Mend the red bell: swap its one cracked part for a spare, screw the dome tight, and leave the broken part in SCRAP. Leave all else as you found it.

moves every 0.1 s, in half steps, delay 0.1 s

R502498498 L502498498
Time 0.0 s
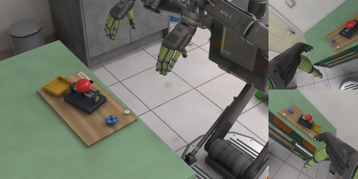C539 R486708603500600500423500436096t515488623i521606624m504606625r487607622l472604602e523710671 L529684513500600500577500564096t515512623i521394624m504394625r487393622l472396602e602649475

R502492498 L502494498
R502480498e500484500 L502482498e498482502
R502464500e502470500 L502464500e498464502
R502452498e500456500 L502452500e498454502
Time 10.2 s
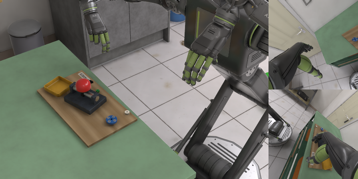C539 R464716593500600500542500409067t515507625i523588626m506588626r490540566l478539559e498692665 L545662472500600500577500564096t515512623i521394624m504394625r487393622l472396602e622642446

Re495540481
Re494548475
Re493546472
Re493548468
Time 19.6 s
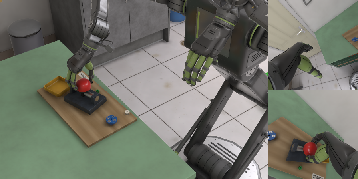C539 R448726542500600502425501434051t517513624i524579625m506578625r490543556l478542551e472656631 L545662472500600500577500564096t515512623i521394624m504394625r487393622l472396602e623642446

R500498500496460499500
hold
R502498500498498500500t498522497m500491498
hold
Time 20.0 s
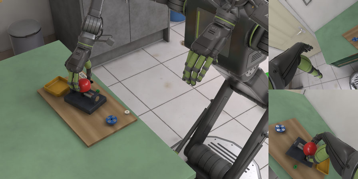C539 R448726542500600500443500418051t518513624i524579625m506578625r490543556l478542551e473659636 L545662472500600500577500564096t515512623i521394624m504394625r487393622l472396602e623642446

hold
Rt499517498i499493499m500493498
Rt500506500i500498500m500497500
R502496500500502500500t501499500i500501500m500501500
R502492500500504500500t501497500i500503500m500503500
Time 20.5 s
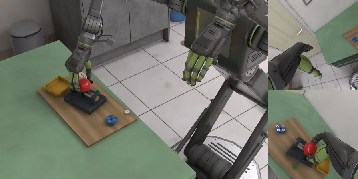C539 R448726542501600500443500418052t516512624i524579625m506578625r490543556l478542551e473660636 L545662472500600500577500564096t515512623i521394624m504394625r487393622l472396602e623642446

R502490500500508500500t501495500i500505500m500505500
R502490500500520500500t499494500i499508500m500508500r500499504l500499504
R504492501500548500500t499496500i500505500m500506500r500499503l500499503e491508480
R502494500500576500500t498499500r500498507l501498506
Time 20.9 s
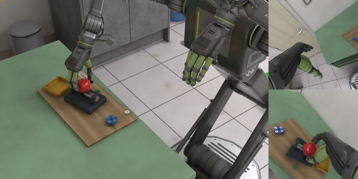C539 R448725542501600500437501422062t517507624i524585625m506584626r490542556l478541552e473659636 L545662472500600500577500564096t515512623i521394624m504394625r487393622l472396602e623642447

R502496498500596500500t499501500r500499504l500499503
R502496498500608502500l500500503
R502496498500614502500r500500502l500500502e478482393
R502496500502614500500e485480386
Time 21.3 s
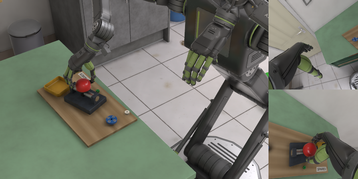C539 R448725542501600500403501478066t515506624i524587625m506587625r490541562l478540557e469659624 L545662472500600500577500564096t515512623i521394624m504394625r487393622l472396602e623642447

R502496500502612500500r500500502e494480393
R504496501500612500500r500500502l501500501
R504496501500612500500e504498407
R504498501500612498500e511484413
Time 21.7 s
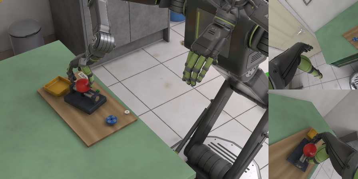C539 R448724542500600499418500558066t515507624i524587625m506587625r490541565l478539559e467656602 L545662471500600500577500564096t515512623i521394624m504394625r487393622l472396602e622642447

R502498500500612500500e515482423
R500496500500612500500
R502496502500612500500
R502498502498610500500
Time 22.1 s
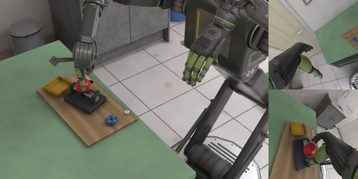C539 R448724542500600500488500599066t515507624i524587625m506587625r490541565l479540559e469654586 L545662471500600500577500564096t515512623i521394624m504394625r487393622l472396602e623642447

R500500502498610500500e500526486
R499500504498610500500
R502498502500612500500
R502498502500610500500
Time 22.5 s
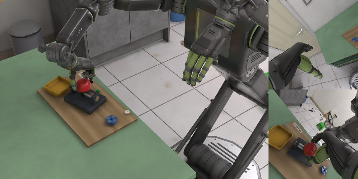C539 R448725542500600500566500575066t515507624i524587625m506587625r490541565l479540559e469660583 L545662471500600500577500564096t515512623i521394624m504394625r487393622l472396602e623642447

R500498502498612500500
R499498504498612500500
R501500504500610500500
R502498502498612500500
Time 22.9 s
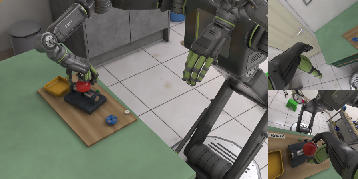C539 R448725542500600500600500503066t515507624i524587625m506587625r490541565l479540559e466663595 L545662472500600500577500564096t515512623i521394624m504394625r487393622l472396602e623642447

R502498502498612500500
R502500502498610500500
R504504501498592502500
R504504501498570502500
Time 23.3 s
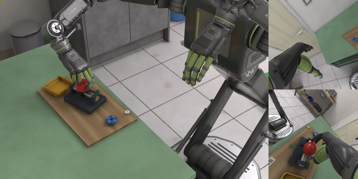C539 R448725542501600501569500428066t515507624i524587625m506587625r490541565l479540559e467662618 L545662472500600500577500564096t515512623i521394624m504394625r487393622l472396602e623642447

R504502499498540500500e510492534
R504500499500514500500
R502498498
hold
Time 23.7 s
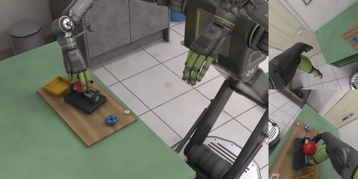C539 R448726542501600500541500409066t515507624i524587625m506587625r490541565l479540559e469661627 L545662472500600500577500564096t515512623i521394624m504394625r487393622l472396602e623642447

Rt500505500i499495500m500495500
R504500503
R503500505i500495500m500495500
R504500503500498500500t499504500i500495500m500495500
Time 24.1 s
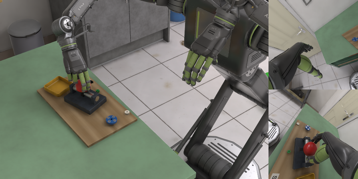C539 R448726542501600500542500409059t516510624i524584625m506584626r490541565l479540559e469661627 L545662472500600500577500564096t515512623i521394624m504394625r487393622l472396602e623642446

R504500501500496500500t499504500i500499500m500499500
R502498502500490500500t500504500i500501500
R502498502500480500500i500498500m500498499
R502498500500452502500t501510499i500493500m500493499r500500498l500500498
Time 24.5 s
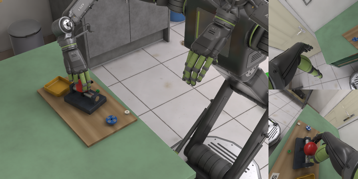C539 R448726542501600500545500411055t515513624i524583625m506582626r490541565l479540559e469661627 L545662472500600500577500564096t515512623i521394624m504394625r487393622l472396602e623642447

R502498500500422502500t501517498i499488499m500488498r500500497
R502498500502402500500t501519497l501500497
R502498500502394500500t501520497i499488499m500487498r500500497
R502498502500388500500r500500497l501500498
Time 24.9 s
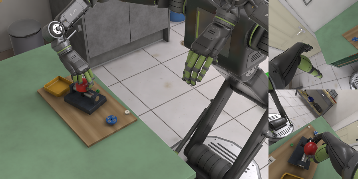C539 R448726542500600500583500444052t515514624i524581625m506581625r490541563l479540557e466664613 L545662472500600500577500564096t515512623i521394624m504394625r487393622l472396602e623642447

R502498502500388502500l500500498e504502395
R502498502502388502500m500488497r500500497l500500498
R502496502502390502500
R502498502502388500500r499501497l500501498
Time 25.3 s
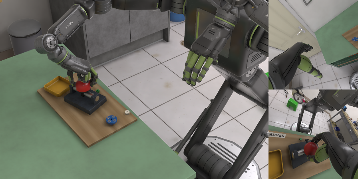C539 R448726542500600499597500524051t515514625i524580626m506580626r491540560l479540554e467664592 L545662471500600500577500564096t515512623i521394624m504394625r487393622l472396602e623642447

R500498502502388500500e515470458
R500496502502388502500e513456472
R500498502500388502500t502521496r500501499l500501498
R500498502500388500500
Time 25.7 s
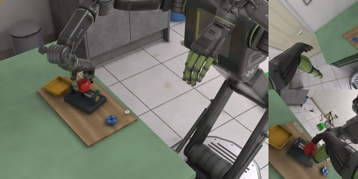C539 R448726542500600500548500588051t514514625i524580626m506580625r490541557l479541552e469659583 L545662471500600500577500564096t515512623i521394624m504394625r487393622l472396602e623642447

R499498504500390500500
R499498504502390500500t503521497r500501499e500466535
R500498502502390500500
R498498502500390500500
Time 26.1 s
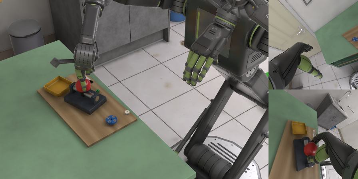C539 R448726542500600500466500594051t514513624i524579626m506580625r490542556l478541551e470652588 L545662471500600500577500564096t515512623i521394624m504394625r487393622l472396602e623642447

R497498504500390500500
R497498504500390500500
R498500502500390500500i499491498m500491498e497514601
R500500502500390500500e499538609
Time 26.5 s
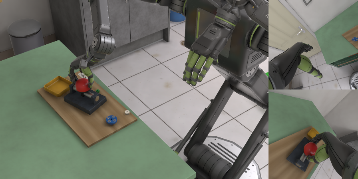C539 R448726542501600500408501539051t515513625i524579626m506579625r490543556l478542551e469648604 L545662472500600500577500564096t515512623i521394624m504394625r487393622l472396602e623642447

R500500502500390500500
R498500502500394502500
R498500502500396502500
R498500502498410500500e517536566
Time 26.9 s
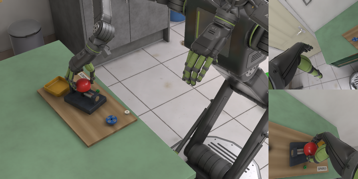C539 R448726542501600501409501460051t516513625i524579625m506579625r490543556l478542551e470655626 L545662472500600500577500564096t515512623i521394624m504394625r487393622l472396602e623642446

R497500504498428500500
R497500504498454500500
hold
hold
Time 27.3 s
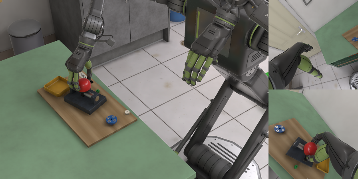C539 R448726542500600500443500418051t517513625i524579625m506579625r490543556l478542551e473660636 L545662472500600500577500564096t515512623i521394624m504394625r487393622l472396602e623642446

Rt499522496
Rt499519497i499492499m500492498
Rt500508500i499497500m500497500
Rt500499500i500501500m500501500
R500498502t500497500i500503500m500503500
R500496502500504500500t500496500i500504500m500504500
R500492500500510500500t499494500i500506500m500506500r500500503l500499503
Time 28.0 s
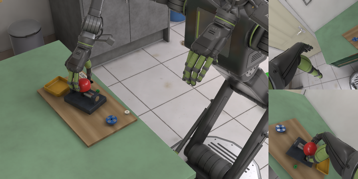C539 R448726542500600500443501418055t517511625i524581625m506581625r490543556l478542551e473660636 L545662472500600500577500564096t515512623i521394624m504394625r487393622l472396602e623642446

R502490500500516500500t499496500r500499504
R504492501500542500500t498498500i500502500r500498507l501498506e494504489
R502494500500572500500l500499504e485506467
R502496498500594500500r500500504l500500502
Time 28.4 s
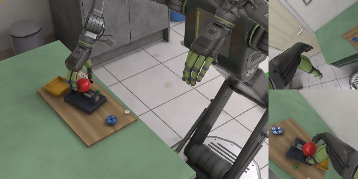C539 R448725543501600500431501428066t516506625i524587625m506586625r490541560l478540554e473660635 L545662472500600500577500564096t515512623i521394624m504394625r487393622l472396602e623642447

R502496498500606502500r500500502l500500502
R502496498500612502500r500500502
R502496500500612500500e484480394
R504496501500612500500r500500502l500500502e492478391
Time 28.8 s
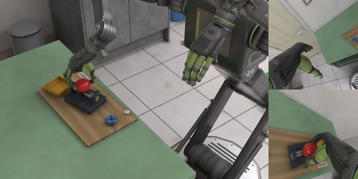C539 R448725542500600499400500495066t515506625i524587625m506587625r490541565l478539558e468659619 L545662472500600500577500564096t515512623i521394624m504394625r487393622l472396602e622642447

R502496500502612500500
R504498501502614498500l501500501e504488403
R504498501500612498500e512478409
R502496500500612500500e515480423
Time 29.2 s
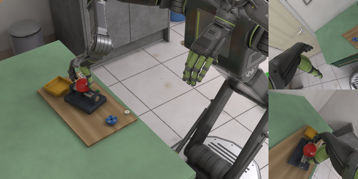C539 R448725542501600500429501570066t515506625i524587625m506587625r490541566l478539560e467656598 L545662472500600500577500564096t515512623i521394624m504394625r487393622l472396602e623642447

R502496502500612500500
R502496502500612500500
R502500502498610500500
R500500502498610500500
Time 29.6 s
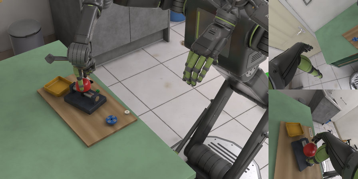C539 R448724542500600500505500600066t515506625i524587625m506587625r490541566l479539559e469656585 L545662471500600500577500564096t515512623i521394624m504394625r487393622l472396602e623642447

R500498502500610500500
R502498502500610500500
R501498504498610500500
R499498504498612500500
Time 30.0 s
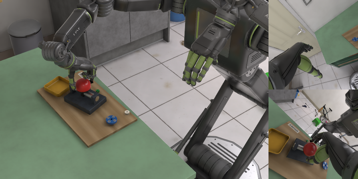C539 R448724542500600500577500564066t515506625i524587625m506587625r490541566l479539559e468662585 L545662471500600500577500564096t515512623i521394624m504394625r487393622l472396602e623642447

R499498504500612500500
R502500502500612500500
R502500502498610500500
R502498502498612502500e505490612
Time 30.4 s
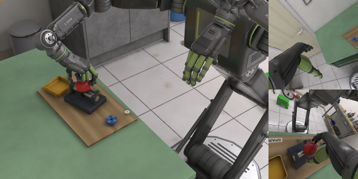C539 R448725542500600501599500486066t515506625i524587625m506587625r490541566l479539559e466664600 L545662472500600500577500564096t515512623i521394624m504394625r487393622l472396602e623642447

R502498502498610502500
R504502501498596500500
R504506501498578500500
R502504498498548502500
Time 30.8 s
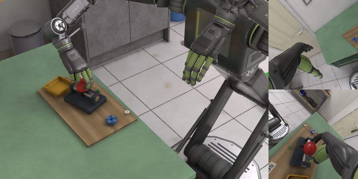C539 R448725542501600501560500420066t515506625i524587625m506587625r490541566l479539559e468663622 L545662472500600500577500564096t515512623i521394624m504394625r487393622l472396602e623642447

hold
hold
R504498501500500500500
hold
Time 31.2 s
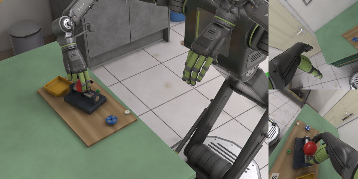C539 R448726542500600500542500409066t515506625i524587625m506587625r490541566l479539559e469662627 L545662472500600500577500564096t515512623i521394624m504394625r487393622l472396602e623642446

hold
R502500502t500502500i500496500m500496500
R504502503500498500500t500504500i500494500m500495500
Rm500495500
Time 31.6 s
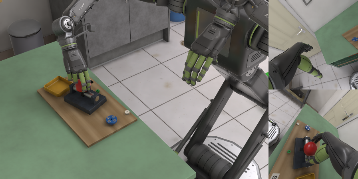C539 R448726542501600500542499409065t515506625i524586625m506586625r490541566l479539559e470662628 L545662472500600500577500564096t515512623i521394624m504394625r487393622l472396602e623642446

R502498500500496500500t500503500i500499500m500495500
R502498500500490500500t500504500m500498500
R502498500500480502500m501500500
R502498502502452502500t500504500m500501500
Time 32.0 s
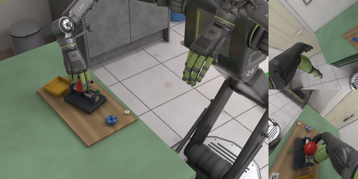C539 R448726542501600500545499411057t515511625i524583625m506581626r490541566l479539559e469663627 L545662472500600500577500564096t515512623i521394624m504394625r487393622l472396602e623642447

R502498502502422500500t500504500
R502498500502402500500t500504500e483502400
R502496498500394500500t500499499
R502496500500388500500t500506499i499496500m500495499r500500499l500500499
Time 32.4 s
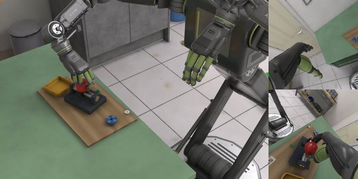C539 R448726542500600500583500444054t515514625i524583625m506583626r490541566l479539559e466664613 L545662472500600500577500564096t515512623i521394624m504394625r487393622l472396602e623642447

R504496501500388500500t500514498i499492500m500492498r500500497l500500497
R504496501502388502500t501521497i499489499m500489498
R504496503502388502500r500500497
R502496502502388502500t501521496i499490499m500489498r500500497l501500498e514480440
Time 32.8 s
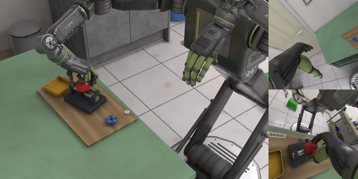C539 R448726542500600499597500524052t515515624i524581625m506582625r490541564l479539557e467665592 L545662472500600500577500564096t515512623i521394624m504394625r487393622l472396602e623642447

R502496502502386502500m500490498l501501498e514468456
R502496502502388500500r500500497l501501498
R501496504502388500500r500500497l500500498e507466495
R501496504500390500500
